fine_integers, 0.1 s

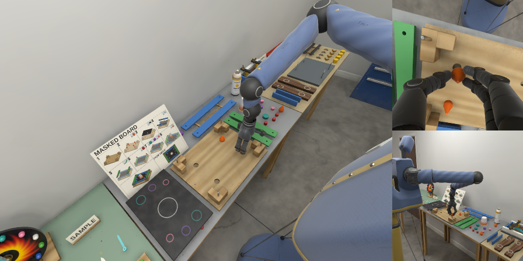R 550 -112 961, 0 0 -100, -33 94 0, 23, tips 0 -24 177, 15 21 177, -15 22 178. Base. Camera 194 416 1773, 56 -37 -74, -61 -79 -7
55022,-11194,96068,-5306,30918,26,2323,0,-2427,17655,1517,2118,17734,-1517,2175,17832,0,0,0

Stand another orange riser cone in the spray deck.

55114,-11373,95121,-5290,30827,-63,792,0,-1390,17327,1517,1495,17528,-1517,1263,17531,0,0,-3
